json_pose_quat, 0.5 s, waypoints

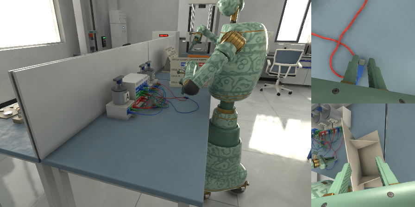R 353 -459 313, 35 55 -75, 26 -83 -49, 50. L 316 43 42, 20 -14 -97, -55 -83 1, 20. Base. Camera 131 1314 499, 28 -87 -40, -95 -31 1
{"right": {"position": [0.353, -0.459, 0.313], "rotation": [0.280, -0.934, -0.074, -0.211], "gripper": 0.050}, "left": {"position": [0.316, 0.043, 0.042], "rotation": [0.039, 0.950, -0.286, 0.118], "gripper": 0.020}, "base": [0.000, 0.000, 0.000]}

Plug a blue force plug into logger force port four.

{"right": {"position": [0.353, -0.458, 0.314]}, "left": {"position": [0.322, 0.040, 0.016], "rotation": [0.038, 0.952, -0.282, 0.115]}}
